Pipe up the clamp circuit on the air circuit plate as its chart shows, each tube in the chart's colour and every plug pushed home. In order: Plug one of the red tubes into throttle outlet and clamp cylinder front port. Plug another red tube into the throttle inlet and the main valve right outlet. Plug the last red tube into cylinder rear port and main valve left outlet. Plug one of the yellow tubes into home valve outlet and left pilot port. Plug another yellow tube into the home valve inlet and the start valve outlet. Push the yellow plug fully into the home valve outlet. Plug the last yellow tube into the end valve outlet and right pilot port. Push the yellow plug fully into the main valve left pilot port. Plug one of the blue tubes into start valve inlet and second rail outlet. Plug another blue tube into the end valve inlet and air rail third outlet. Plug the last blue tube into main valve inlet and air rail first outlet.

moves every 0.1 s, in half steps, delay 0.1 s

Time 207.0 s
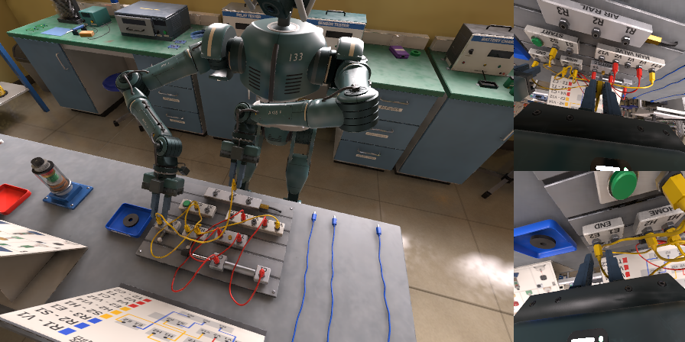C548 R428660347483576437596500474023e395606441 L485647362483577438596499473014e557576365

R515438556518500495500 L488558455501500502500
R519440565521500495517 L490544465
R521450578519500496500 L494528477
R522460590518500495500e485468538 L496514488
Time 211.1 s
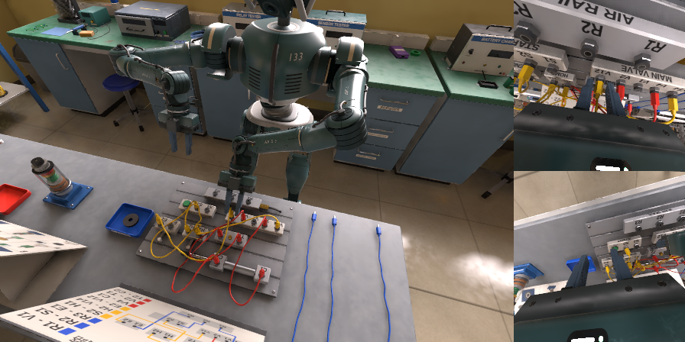C548 R440637393492596472597500474040e388591458 L482666353482575436596500474024e555589365

L503488508
L505476518502500499500
L507460531506500498500
L512446538510500498500e513460498
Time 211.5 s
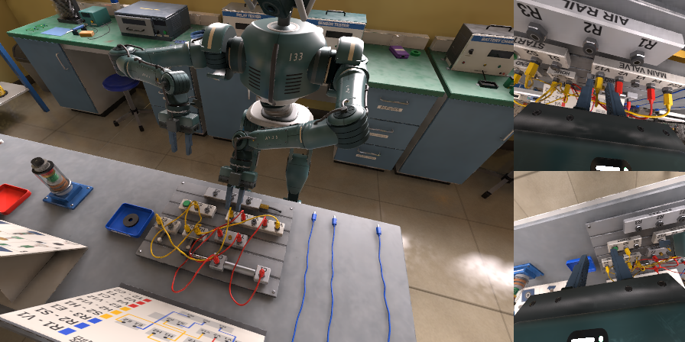C548 R440638393493596472597500474040e388591458 L483662355483576437596500474024e556588365

L517436542517500496500e519452499
L532436531517500496507e535456497
L552444518510500498500e555460495
L572458498502500499500
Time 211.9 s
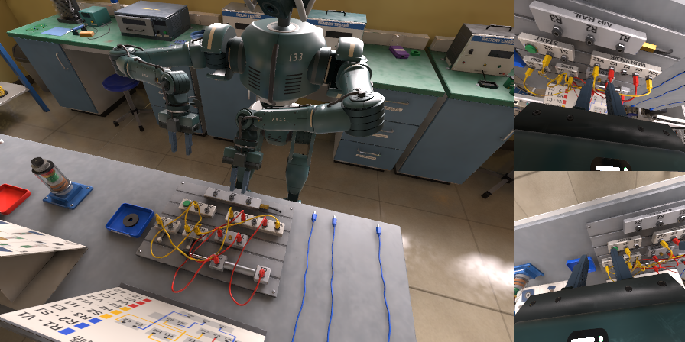C548 R440637393493596472597500474040e388592458 L489649363485582445596500473030e561578364

L586472486496500501500
L593486479491500501500
L595500475490498502500e596492508
L584512473491498501500e584498512
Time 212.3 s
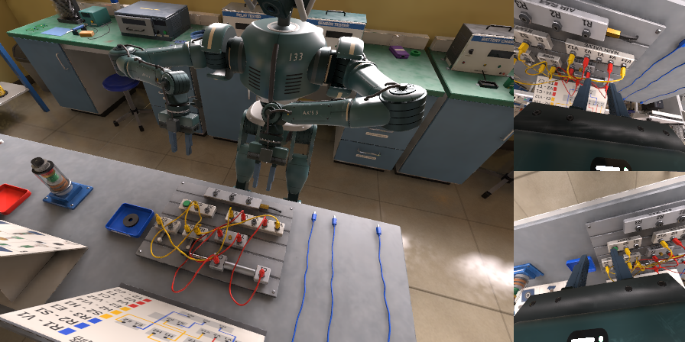C548 R440638393493596472597500474040e388591458 L508643360484580442596500473031e580574364

L566522473493500500500e571512511
L544530472494500502500e547520508
L518540470e516522501
L500546468
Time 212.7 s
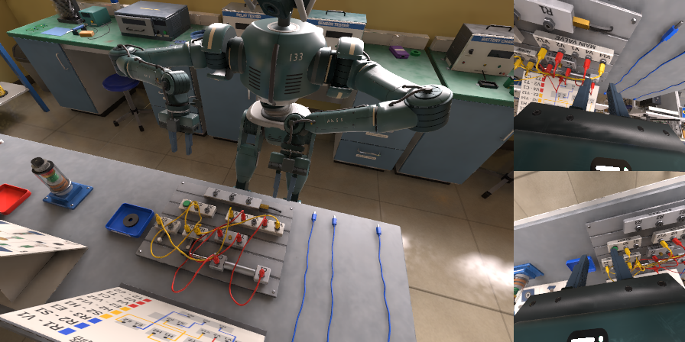C548 R440637393493596472597500474040e388591458 L521649353483577438596501474031e596575366

L494546470
L494540475
L496528483
L496514491
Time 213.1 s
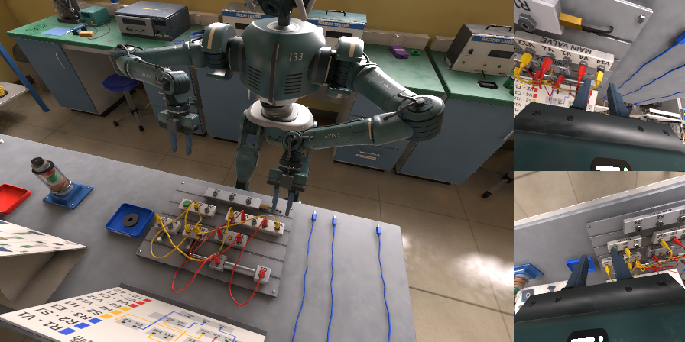C548 R440638393492596472597500474040e388591458 L520658347483577438596500474031e595581365

L498506497
hold
hold
hold
L500502497500500500496
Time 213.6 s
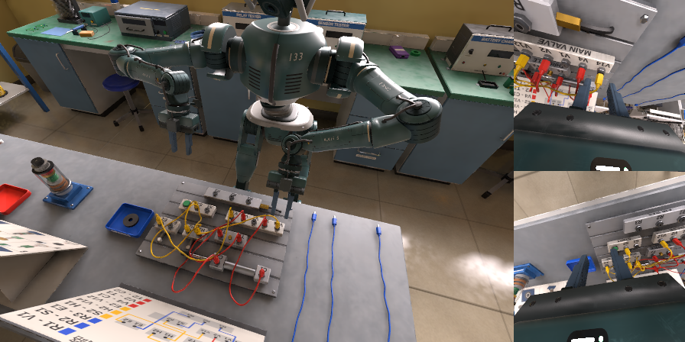C548 R440638393493596472597500474040e388591458 L519660347483577438596500474031e595583365

L500506493500500500494
L498514487
L496520483
L494520485
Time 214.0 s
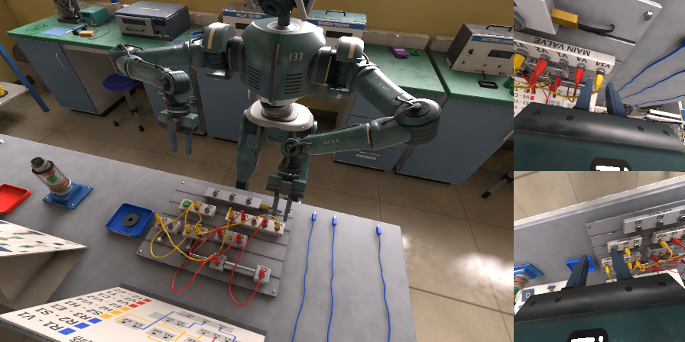C548 R440638393492596472597500474040e388591458 L519662344483577438596500474025e594584365

L495516486
L498512490
L499508496
L500504497
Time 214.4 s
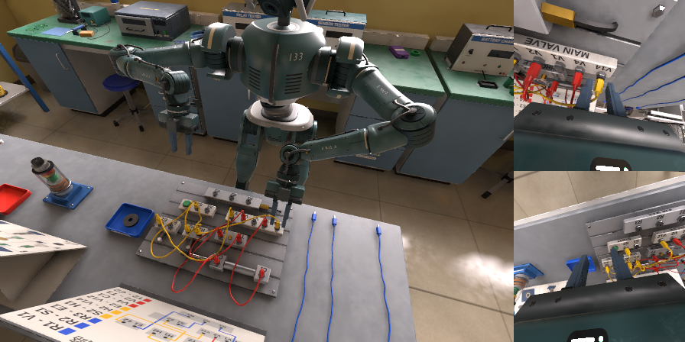C548 R440638393492596472597500474040e388591458 L518665342483577438596500474025e593586364

hold
hold
L500498500500500500476
hold
hold
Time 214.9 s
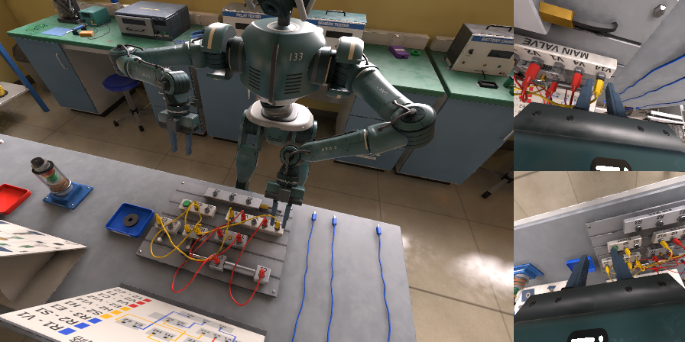C548 R440638393493596472597500474040e388591458 L518666342483577438596500473021e593586364

hold
hold
hold
L500504500e494496499
L500506500
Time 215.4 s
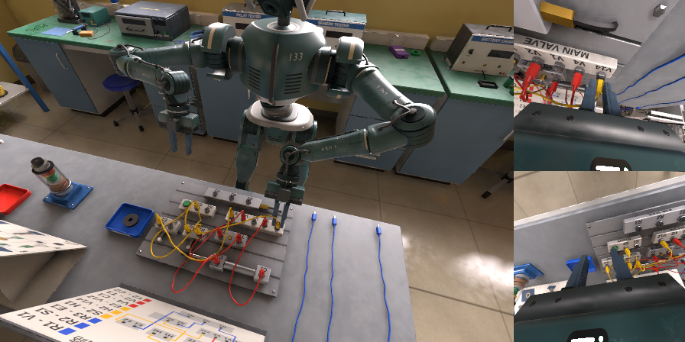C548 R440638393493596472597500474040e388591458 L518665342483577438596500473014e593586364

L500514500
L501520502
L501520502
L501518502
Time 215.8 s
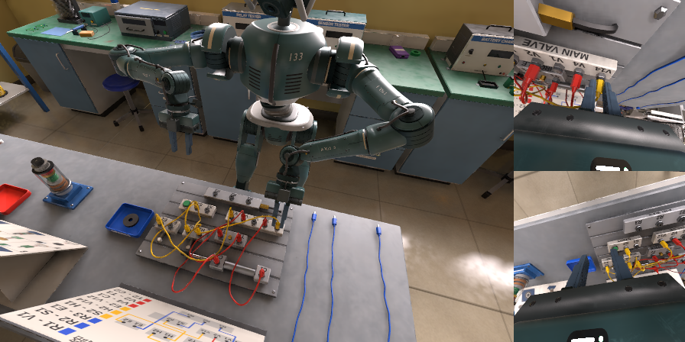C548 R440637393492596471597500474040e388591458 L518666342483576437596500474014e593587364

L500514500
L500510500
L500504500
L499500498
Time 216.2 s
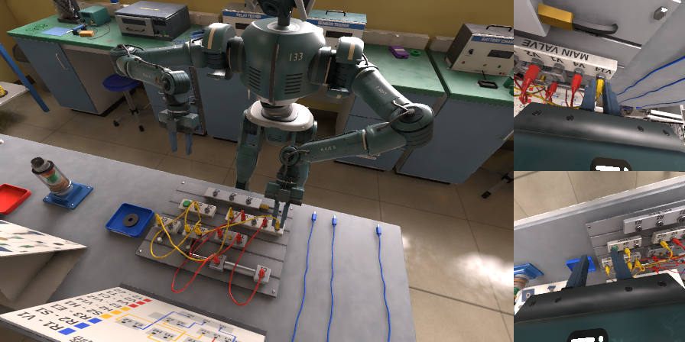C548 R440638393493596472597500474040e388591458 L518666342483576437596500474014e593587364

L499498498
hold
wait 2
L500498500498500501510
hold
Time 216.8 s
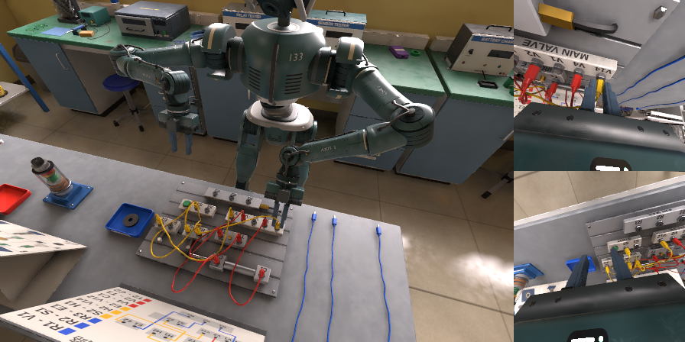C548 R440637393492596472597500474040e388591458 L518666342483577438596500474014e593586364

L500500500500500500500
hold
L501500502
L503492508
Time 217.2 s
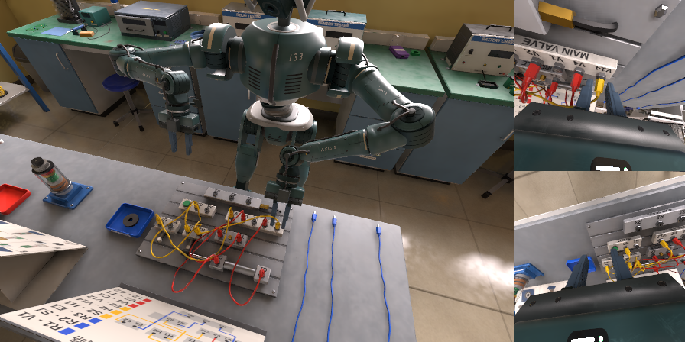C548 R440637393492596472597500474040e388591458 L518666341483577438596500474024e593586364

L505482514
L507466527504500499500e505474504
L510450539508500497500e509460506
L513438547514500495500e521452509
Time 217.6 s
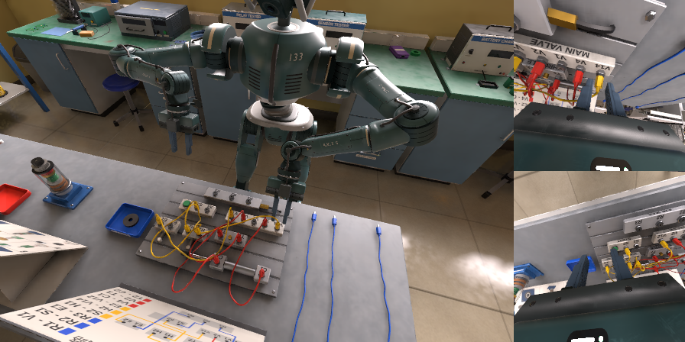C548 R440637393493596472597500474040e388591458 L519662345483577439596500474024e594583365

L518438546524500493513e528448515
L524452534530500491500e530454518
L527470520535500490500e534466517
L531482510537500491500
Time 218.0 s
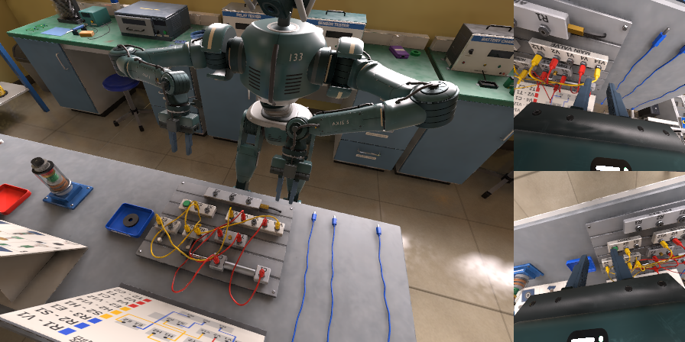C548 R440638393493596472597500474040e388592458 L523649354487587452596500474033e600573368

L531488503537500491500
L533492501535500490500
L533492501535500490500
L533490501537500491500
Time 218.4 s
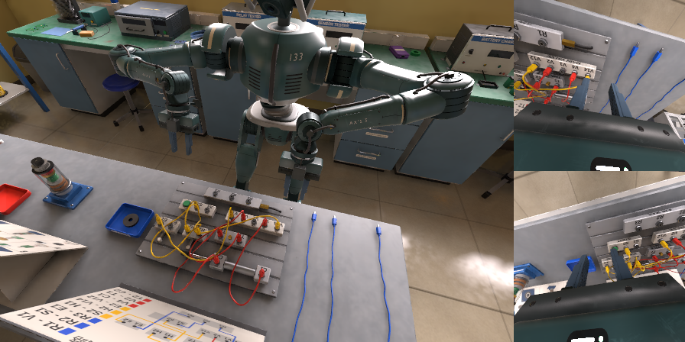C548 R440638393493596472597500474040e388591458 L531646355494597478596500474037e606570371

L533490501537500491500
L531494503536500489500
L531498503536500489500
L527508503535500490500
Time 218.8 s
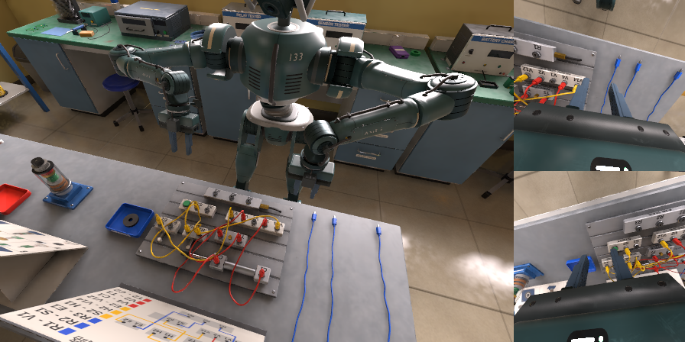C548 R440638393492596472597500474040e388591458 L538644356502600506597500474037e608572372

L522520504535500490500e482516488
L519528506536500489500e475518486
L519530506536500489500
L518530505535500490500
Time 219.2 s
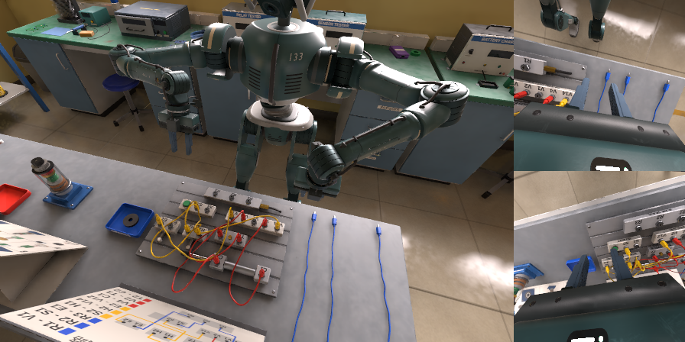C548 R440637393492596472597500474040e388591458 L543647357509594534597500474037e605576369

L518530505535500490500
L518528505535500490500
L518528505535500490500
L515532504533502491500
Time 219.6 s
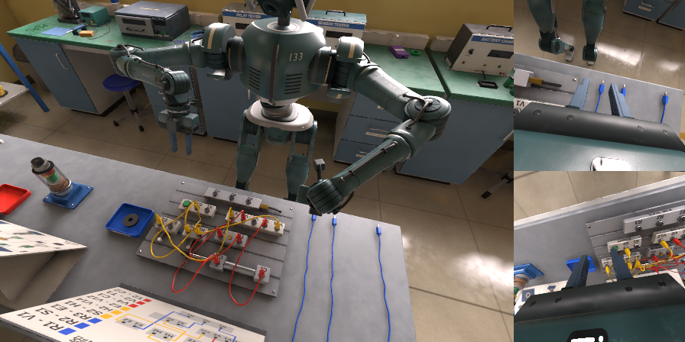C548 R440638393492596472597500474040e388591458 L547654358515580558597500474037e598584366

L514536502527502493500
L511544502518500495500
L506550501509500496500
L502544499e480520499
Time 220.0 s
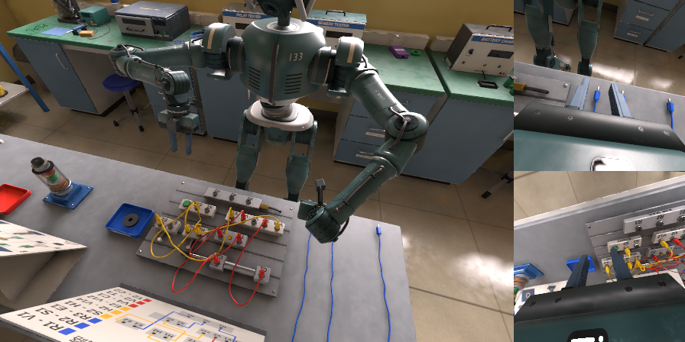C548 R440638393492596472597500474040e388591458 L550662359520565573596500474037e591593364

L500530500500500500500
L500514500
hold
hold
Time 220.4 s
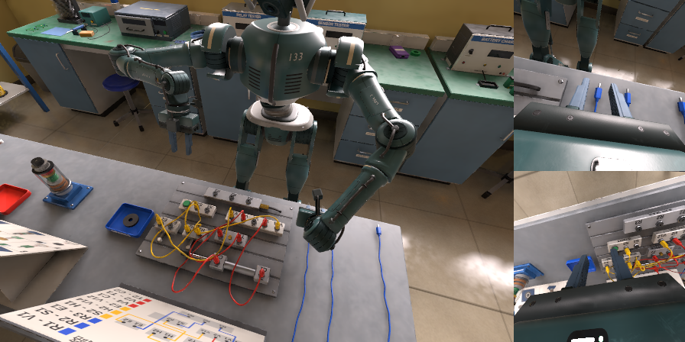C548 R440638393492596472597500474040e388591458 L551669359520564574596500474037e588597364

hold
hold
L500506500500500500487
L502512499
L504522499500502500500
